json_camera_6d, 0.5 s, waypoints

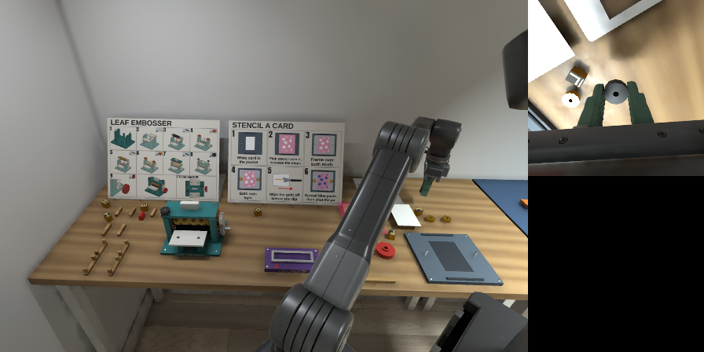R 574 50 1047, 0 83 56, 43 -50 75, 26. Base. Camera 693, 0 -83 -56
{"arm": {"position": [0.574, 0.050, 1.047], "rotation": [-0.903, -0.241, 0.355, 0.429, -0.504, 0.749], "gripper": 0.026}, "base": [0.000, 0.000, 0.000]}

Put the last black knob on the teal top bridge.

{"arm": {"position": [0.401, 0.035, 0.995], "rotation": [-0.990, 0.071, -0.122, -0.141, -0.552, 0.822], "gripper": 0.016}, "base": [0.000, 0.000, 0.000]}
